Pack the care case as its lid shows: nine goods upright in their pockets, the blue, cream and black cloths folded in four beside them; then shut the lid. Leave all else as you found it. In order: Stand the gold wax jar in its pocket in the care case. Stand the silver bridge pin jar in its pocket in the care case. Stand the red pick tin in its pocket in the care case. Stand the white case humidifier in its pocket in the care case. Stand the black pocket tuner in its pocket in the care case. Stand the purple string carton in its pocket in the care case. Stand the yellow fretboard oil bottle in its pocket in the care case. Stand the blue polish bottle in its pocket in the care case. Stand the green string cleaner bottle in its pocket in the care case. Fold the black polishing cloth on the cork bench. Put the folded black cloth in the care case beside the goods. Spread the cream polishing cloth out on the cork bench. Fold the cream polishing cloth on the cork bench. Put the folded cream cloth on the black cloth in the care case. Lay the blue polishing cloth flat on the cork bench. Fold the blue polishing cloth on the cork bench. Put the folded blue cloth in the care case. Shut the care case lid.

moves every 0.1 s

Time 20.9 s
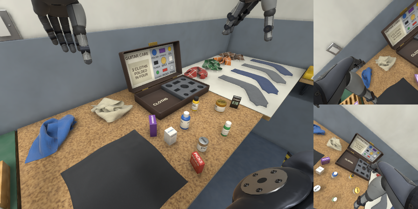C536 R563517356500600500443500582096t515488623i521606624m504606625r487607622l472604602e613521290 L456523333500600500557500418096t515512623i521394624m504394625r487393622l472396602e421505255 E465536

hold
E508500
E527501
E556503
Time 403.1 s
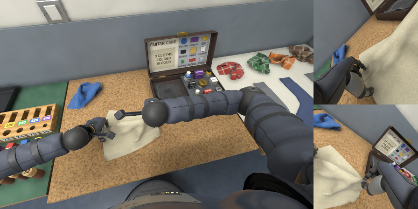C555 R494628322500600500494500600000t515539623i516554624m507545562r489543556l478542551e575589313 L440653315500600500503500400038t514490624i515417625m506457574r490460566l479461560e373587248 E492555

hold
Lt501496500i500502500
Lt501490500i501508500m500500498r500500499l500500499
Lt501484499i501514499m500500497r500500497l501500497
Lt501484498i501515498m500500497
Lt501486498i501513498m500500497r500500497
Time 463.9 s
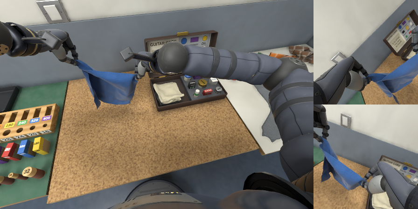C555 R483589345464593507478485596000t516541624i516554625m506545563r490543556l478542551e587565318 L432573345503597524490524403000t516461623i517447624m507455562r490457556l478458551e369557260 E492555

R507477510507494484500 L496506499498502501500
R505475510508495484500 L496506499
R504476509508496484500 L496506499498501500500
R503479508507496487500 L497505499498502500500
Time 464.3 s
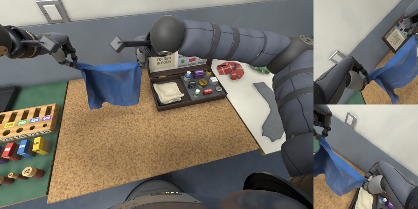C555 R486579349485598516467480592000t516541624i516554625m506545563r490543556l478542551e583553321 L431575344503598521488521403000t516461623i517447624m507455562r490457556l478458551e368558259 E492555

R503484506505497490500 L498503499
R503490504503498494500 L499502499
R501496502502499497500
L500500500
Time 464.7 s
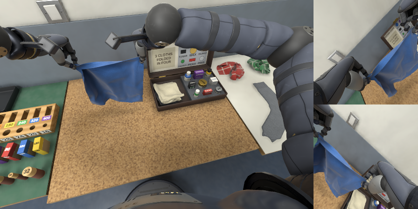C555 R487576351493598519463479591000t516541624i516554625m506545563r490543556l478542551e580548322 L430576344503598521487521403000t516461623i517447624m507455562r490457556l478458551e368558258 E492555

R500500500
hold
hold
hold
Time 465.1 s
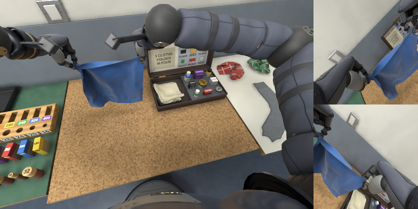C555 R487576351493598520463479591000t516541624i516554625m506545563r490543556l478542551e580548322 L430576344503598521487521403000t516461623i517447624m507455562r490457556l478458551e368558258 E492555

hold
hold
hold
hold
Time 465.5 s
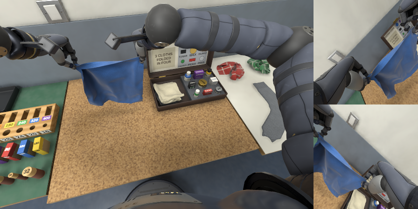C555 R487576351493598520463479591000t516541624i516554625m506545563r490543556l478542551e580548321 L430576344503598521487521403000t516461623i517447624m507455562r490457556l478458551e368558258 E492555

hold
hold
hold
hold
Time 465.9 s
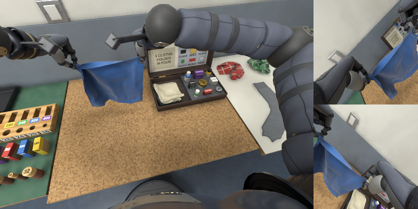C555 R487576351493598520463479591000t516541624i516554625m506545563r490543556l478542551e580548321 L430576344503598521487521403000t516461623i517447624m507455562r490457556l478458551e368558258 E492555

R500502505 L498502504499498500500
R498504510500501499500 L497504510499495500500
R497507516499502499500 L495508516498491500500
R496509521499502499500 L494510521498489500500
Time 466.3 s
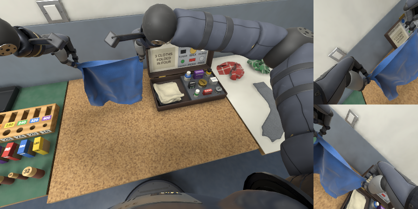C555 R486578356494598519465480591000t516541624i516554625m506545563r490543556l478542551e579549322 L429578349501598519496519402000t516461623i517447624m507455562r490457556l478458551e370559262 E492555

R496510523499502498500e493500502 L493511523498488500500
R496510523499502498500 L493510522498488500500e509501517
R495509522 L492510522498487500500
R496510522500502499500 L492510521498487500500
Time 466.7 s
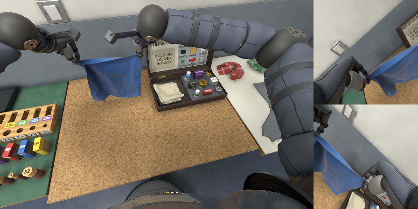C555 R484582365496598518466482592000t516541624i517554625m506545563r490543556l478542551e575549323 L426583358499599515514515402000t516461623i517447624m507455562r490457556l478458551e374560270 E492555

R497514520 L494514519498487499500
R498516518500501499500 L495517517498487499500
R499519514 L496520515498486499500t503469485
R500520511 L497522511498486499500
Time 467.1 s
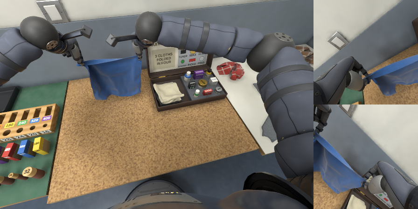C555 R483590372498598517467483593000t516541624i517554625m506545563r490543556l478542551e572553324 L424591365499599512533512406000t516461623i517447624m507455562r490457556l478458551e379563276 E492555

R501521506 L498522505499488499500
R502520500 L499521500499489499500
R503519492 L499520491499491499500
R504518485501501500500 L501518484500493499500
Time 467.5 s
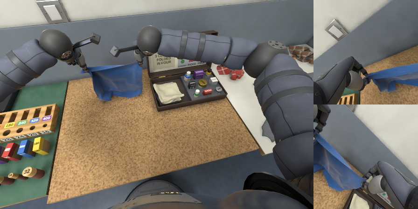C555 R483598371498598518467483593000t516541624i517554625m506545563r490543556l478542551e572557323 L424600364499599510546509412000t516461624i517447624m507455562r490457556l478458551e382567279 E492555

R504519482 L501518481500494500500
R504518481501500500500 L501518481500494500500e495505492
R504519482501500500500 L501519481500494500500
R504519482501500500500e507509497 L501518481500495499500
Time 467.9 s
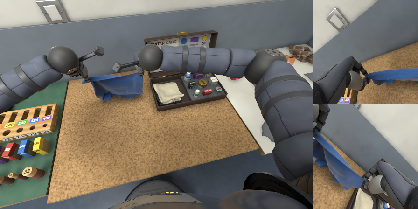C555 R484606364498598519467481593000t516541624i517554625m506545563r490543556l478542551e574562322 L425607357499599511554510416000t515461624i517447624m507455562r490457556l478458551e380570276 E492555

R505519482501500500500e506509497 L501518481500495499500
R504518482e506510497 L501518481500494500500
R504519481501500500500e504511497 L501518481500494500500i506529484
R504518481e504510497 L501517481500495500500
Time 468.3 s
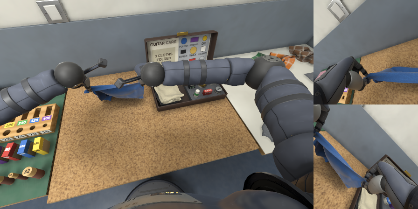C555 R485613356497598521467479592000t516541624i517554625m506545563r490543556l478542551e576566321 L426615349499599511560509421000t515461624i517448625m507455562r490457556l478458551e379574273 E492555

R504517480501500500500 L501517480499496500500
R504517480 L501517480499496500500t504468484i506529483
R504517480501501500500 L501517480500497500500
R504518480 L501517480500497500500
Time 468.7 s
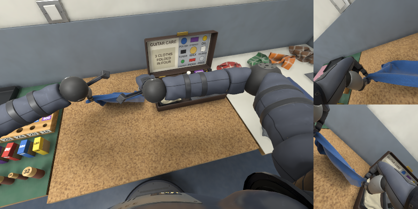C555 R486620348497597522468478592000t516541624i517554625m506545563r490543556l478542551e577572320 L427622341499599511564509424000t515461624i517448625m507455562r490457556l478458551e378577269 E492555

R504517480501500500500 L501517480500497500500
R504517481502500500500 L501517480500497499500
R504517480e501509497 L501516481500496499500
R504518480501500500500 L501516481499496500500
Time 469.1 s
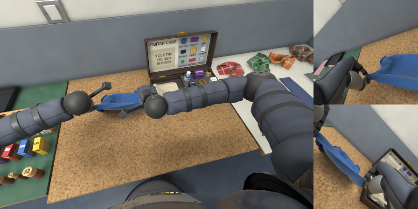C555 R487627340497597524468476591000t516541624i517554625m506545563r490543556l478542551e577577318 L428629333499599511568508427000t515461624i517448625m507455562r490457556l478458551e378581266 E492555

R504518480501500500500 L501517480499497500500
R504518480501500500500 L502517480500497500500
R504516479501500500500 L501516480500497500500e498505492
R504515479502500500500 L501515479e498504492
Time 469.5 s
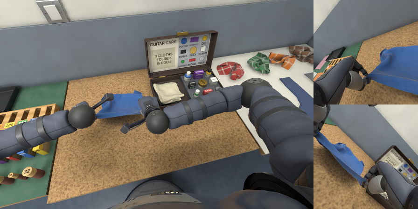C555 R488635332497596526467474591000t516541624i517554625m506545563r490543556l478542551e576582316 L429636325499599511571508430000t515461624i517448625m507455562r490457556l478458551e378584263 E492555

R504515479502499500500 L501514479500498500500e498505491
R504516478 L502515478e499506491
R505515478501499500500 L502514479499499500500
R505515478502499500500 L501514479499499500500
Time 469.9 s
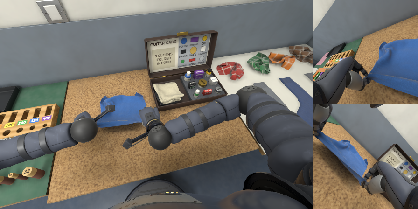C555 R489641323496596529466472590000t516541624i517554625m506545563r490543556l478542551e576588313 L431642317499599510572508431000t515461624i517448625m507455562r490457556l478458551e377586259 E492555

R504515479502499500500 L501514479
R504515478502499499500e496511495 L501514478500499500500
R504514477 L502513477
R504512477502500500500 L502511477
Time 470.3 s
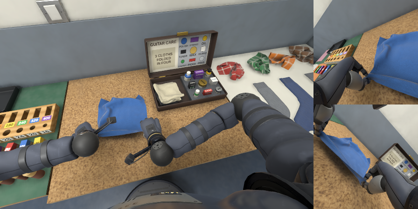C555 R490647314496595531465470589000t516541624i517554625m506545563r490543556l478542551e574594311 L432647308499599511573508432000t515461624i517448625m507455562r490457556l478458551e377589255 E492555

R505511476502500500500 L501510477
R505510476502500500500 L502510477
R504508480e495510494 L501508481
R503506485501500500500 L500505486
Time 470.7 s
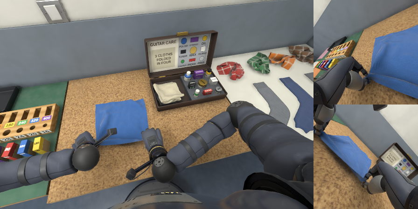C555 R491651305496594534465467588000t516541624i517554625m506545563r490543556l478542551e572599307 L433651300499599511573508432000t515462624i517448625m507455562r490457556l478458551e377592251 E492555

R502503492 L499502492
hold
L499500499
L499500499
hold
R502499499t502523489i504477488m500500502r500499502l500499501 L499499499t503475490i504522489m500500502r500501502l501501501
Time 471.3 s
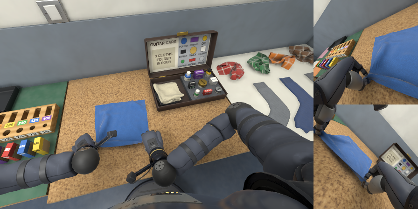C555 R492651304496594534465467587000t516541624i517554625m506545563r490543556l478542551e571601306 L433651298499599511573508432000t515462624i517448625m507455562r490457556l478458551e377592250 E492555

R503498497t500507497i501493497m500499505r500499503l501498505 L500498498t501492497i501506497m500502507r500501504l501502505
R503498496t499494500i499504500m500497508r500498508l501497506 L500497498t500504500i499493500m500503508r500503507l500501506
R503498496t499493501i499505501m500499508r500499505l501498507 L500497498i499493501m500501508r500502507l501501507e500497503
R502498497t498488501i498510501m500500506 L501498498t499509500i498488501r500501505
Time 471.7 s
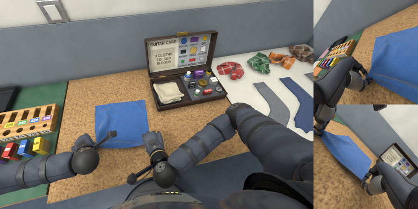C555 R492650303496594534465467587000t516537624i516557625m506543570r490541562l479539557e571601306 L433651298499599511573508432000t515464624i516443625m507457571r490460563l478460557e376591250 E492555

R501497497t499493501i499506501r500500502l500500502 L502498499500499500500t500507501i499492501m500500502r500500502l501501503
R501497496t500493500i499506500m500500502r500500502l500500501 L502497499t500507501i499493500m500500502r500500502
R501497496t501498500i500502500m500500501r500500502 L502497498r500500501
R501498496t501495500i500506500r500500502 L502497498t500505500i500495500
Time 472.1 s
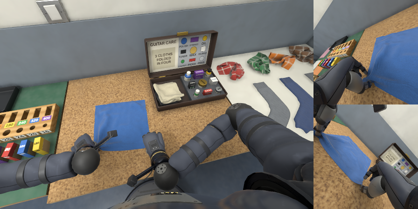C555 R493649301496594534465467588010t515528624i515565626m506543574r490541564l478539559e571601306 L433650297499599511574508433012t515472625i515434625m507457574r490460566l479461560e377592251 E492555

R501498497t500496500r500499501
R501499498r500499501
L500499500
hold
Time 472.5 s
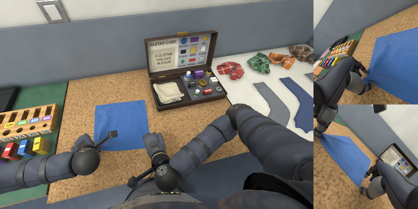C555 R493649300496594534465467587016t515525624i515569626m506543574r490540566l478539559e571601306 L434649297499599511574508433017t515476624i515431625m507457574r490460566l479461560e377592251 E492555

hold
hold
R500494502497500500500t500498500i500501500 L499495501499503500500t500501500i500499500
R500488505493500499500t500497500i500503500 L497488502498506500500t500504500i500496500
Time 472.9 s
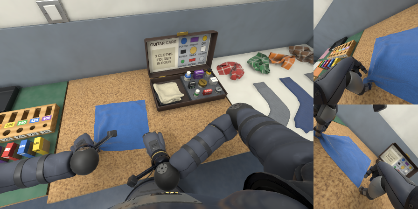C555 R493647301496595531465470588018t515524624i515570626m506543574r490540566l478539559e572601306 L433648297499600510572507431018t515476624i515430625m507457574r490460566l479461560e376591251 E492555

R501482507490500499500t500496500i500504500e507484510 L495480505497509500500
R500479509488500499500i500502500 L493477507496511501500
R498482515489501499500t500497500i500503500 L494482511496513501500t500503500i499498500
R497490520492502499500t500497500 L495491516498515500500t500503500i499497500
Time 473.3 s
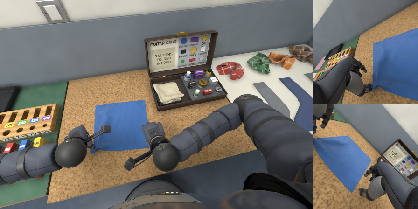C555 R493640305498599516465484592023t515520624i515574626m506543574r490540566l478539559e575594310 L431640301499600505559504419024t515480624i515426625m507457574r490460566l479461560e372583250 E492555

R496495523495502499500t500497500i499503499 L495496520499516500500t500503500i500497500
R495496525496503500500 L495497520499516500500t500503500i500497500
R495497525496503500500t500497500i500503500e502489506 L496498520499517500500
R495497524496503500500t500496500i500504500e501488507 L496498520499517500500t500503500i500497500
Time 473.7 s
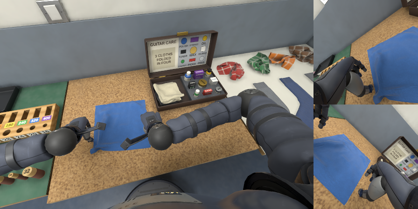C555 R491639315499600510469491595028t515517624i515577625m506543574r490540566l478539559e577590312 L429639309500600503537503407029t515483624i515423625m507457574r490460566l479461560e368576247 E492555

R495497525496502500500 L496498520499516500500
R495497525496502500500t500497500i500503500 L496498520499516500500t500503500i500497500
R496497524496503500500 L495497520499516500500
R495497523496503500500t500498500i500502500 L495497520499516500500t500503500i500498500
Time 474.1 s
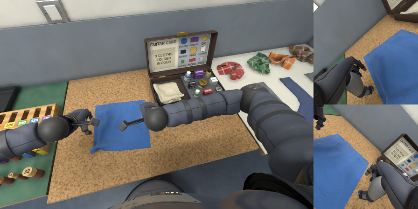C555 R489638325500600503472497596033t515514624i515580625m506543574r490540566l478539559e576587314 L427638318500600501514501401033t515486624i515420625m507457574r490460566l479461560e367572246 E492555

R496497519496502500500 L496498516499513500500
R497498514 L498498512499510500500
R499499507499501500500 L499499506
hold
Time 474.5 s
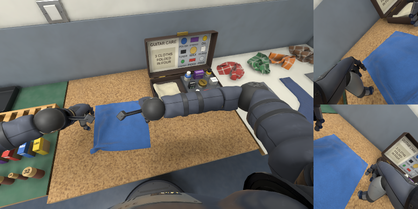C555 R488637330500600500474500597035t515513624i515581625m506543574r490540566l478539559e576585315 L426637322500600499502499400035t514488624i515419625m507457574r490460566l479461560e366570247 E492555

hold
hold
R500504500 L501504500
R499509501500501500500 L501508500500499500500e501501503
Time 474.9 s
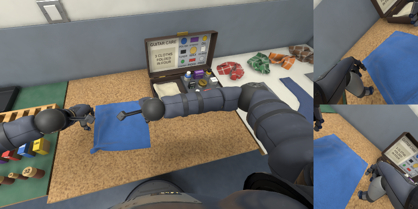C555 R488638331500600500474500597035t515513624i515581625m506543574r490540566l478539559e576586315 L427639322500600500502500400035t514488624i515419625m507457574r490460566l479461560e366570247 E492555

R498514502500502500500 L502513500500498500500e502504505
R497517502500502500500e494505499 L502517501500497500500
R497519501500502500500 L502519501
R496518501500502500500 L502519500500498500500
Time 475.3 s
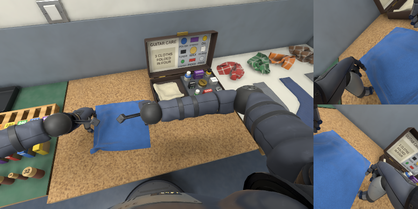C555 R487645331500600500477500597035t515513624i515581625m506543574r490540566l478539559e574588314 L427646323500600499506499400035t514488624i515419625m507457574r490460566l479461560e368573249 E492555

R498519501500502500500 L502519500
R499518501 L502518500501499500500
R500515500 L500515500
R500511500 L500511500
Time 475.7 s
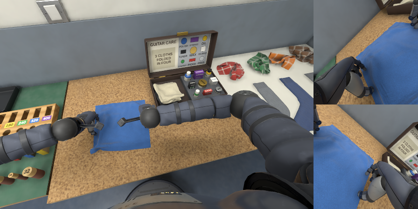C555 R486652332500600500479500598035t515513624i515581625m506543574r490540566l478539559e572592312 L428653323500600500507500400035t514488624i515419625m507457574r490460566l479461560e369577250 E492555

L500506500
Lt501499500
Rt501500500
R500502500
Rt501501500
Rt501508500i501492500m500500499r500500499l500501499 Lt502491499i501509499m500500499r500500499l500500499
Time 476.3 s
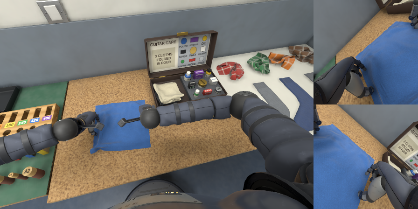C555 R486653332500600500479500598035t514513624i515582625m506543574r490540566l478539559e572593312 L428653323500600500507500400035t514488624i515419625m507457574r490460566l479461560e369577251 E492555

Rt502516498i502484498m500500497r500500497l501501498 Lt502482498i502517498m500500497r500500497l500500497
Rt502523496i502478496l501501497 Lt502475496i502523496l501500497
Ri501483497m500500497r500500497 Lt501481497m500500497r500500497
Rt500508499i500494499m500500497r500500497l501500498 Lt500492499i500506499m500500497r500500497l501499497
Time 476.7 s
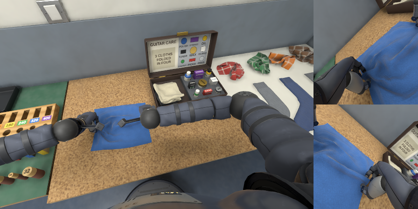C555 R486653332500600500479500598002t516534621i517560622m506543571r490540562l479540556e572593312 L428654323500600500507500400001t516465621i517442622m507457571r490460563l479461557e370577250 E492555

Rt499500501i499501501m500500497r500500497l500500498 Lt500500501i500499501m500500497
Rt499497502i499503502 Lt499503502i499497502r500500498l500500498
Rt499495502i499505502m500499500r500501500 Lt499506502i499495502m499500500r500499500l501500501
Rt499490502i499508502m500500502r500500503l500500502 Lt500511502i499490502m500500502r500500503l501501502
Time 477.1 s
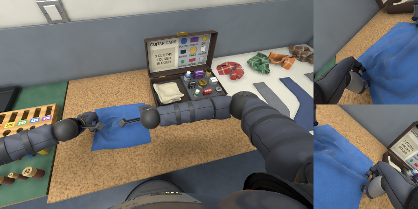C555 R486653332500600500479500598006t515532623i516563624m506543569r490540561l479540555e572593312 L428653323500600500507500400004t515467622i516439624m506457569r490460561l479461555e369577250 E492555

Rt499487502i499511502m500501504r500500504l500499504 Lt500514502i499487502m500499504r500500504l500501503
Rt500488501i500510501m500501504r500500504 Lt500513502i499488502r500500504
Rt500490501i499509501m500500502r500500502l500500502 Lt500511501i499491501m500500502r500500502l500500502
Rt500493500m500500502r500500502l500500501 Lt499508501i499493501m500500502r500500502
